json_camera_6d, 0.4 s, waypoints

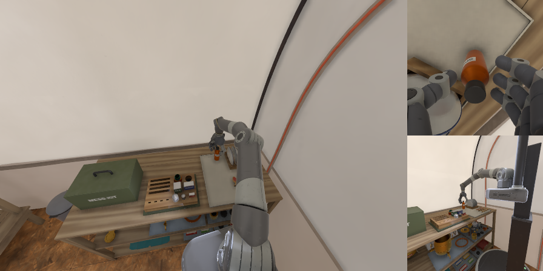R 117 126 1153, 0 76 65, -63 -50 59, 58, tips 0 -41 176, 30 39 178, 0 40 178, -30 39 178. Base. Camera 959, 0 -76 -64
{"arm": {"position": [0.117, 0.126, 1.153], "rotation": [-0.773, 0.408, -0.486, -0.635, -0.500, 0.589], "gripper": 0.058, "thumb": [0.000, -0.041, 0.176], "index": [0.030, 0.039, 0.178], "middle": [0.000, 0.040, 0.178], "ring": [-0.030, 0.039, 0.178]}, "base": [0.000, 0.000, 0.000]}

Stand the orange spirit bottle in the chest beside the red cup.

{"arm": {"position": [0.117, 0.137, 1.163], "rotation": [-0.773, 0.410, -0.485, -0.635, -0.502, 0.588], "gripper": 0.048, "thumb": [0.000, -0.036, 0.176], "index": [0.030, 0.035, 0.178], "middle": [0.000, 0.035, 0.178], "ring": [-0.030, 0.035, 0.178]}, "base": [0.000, 0.000, 0.000]}
